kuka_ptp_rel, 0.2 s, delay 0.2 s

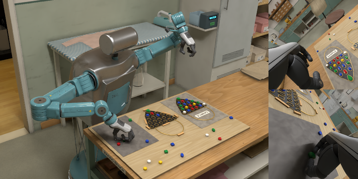R joints 133 89 -118 137 77 -53 21, 449 -286 833, 0 0 -100, 85 52 0, 11, tips 17 27 106, 18 63 108, 6 44 74. L joints 134 65 -61 114 99 -105 41, 451 291 1116, 0 0 -100, -98 19 -1, 21, tips 16 -22 107, 17 -72 108, 6 -44 74. Torso joints 140. Base. Camera 1322 -1333 1842, -54 70 -46, 79 62 1

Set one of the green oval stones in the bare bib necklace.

R: GRIP(1.7)
R: SET_index({index_x -0.2, index_y -2.0, index_z 0.2})
L: GRIP(21.3)
